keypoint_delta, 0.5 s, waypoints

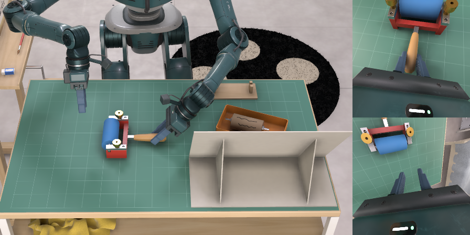R -259 1181 1283, 4 93 -36, 7 -36 -93, 34. L -45 1325 1298, -68 72 -14, -2 18 98, 25. Base. Camera 1344, 1 69 72, 100 -2 0

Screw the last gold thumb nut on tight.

L499500499497502515500494478 B500500500
